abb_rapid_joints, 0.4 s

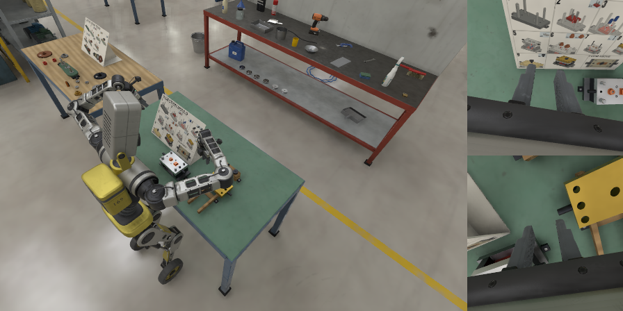R joints 95 31 -95 99 -86 87 79, 443 -102 987, 0 0 -100, -21 -98 0, 31. L joints 100 87 -65 120 -83 92 23, 389 358 1170, 49 -10 -87, -21 -98 0, 28. Torso joints 434. Base. Camera -159 -758 2108, 51 39 -77, 67 -74 7
T_ROB_R: MoveAbsJ [94.7,31.4,-94.7,98.7,-86.0,87.1,79.2], vmax, fine, tool0;
T_ROB_R: g_MoveTo 31.0;
T_ROB_L: MoveAbsJ [100.1,87.0,-64.9,120.1,-83.1,92.2,22.9], vmax, fine, tool0;
T_ROB_L: g_MoveTo 27.6;
Set_torso [434.5];
Set_base [0.0,0.0,0.0];

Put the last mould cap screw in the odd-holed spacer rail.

T_ROB_R: MoveAbsJ [91.9,32.5,-94.5,81.3,-87.7,86.9,25.8], vmax, fine, tool0;
T_ROB_R: g_MoveTo 37.0;
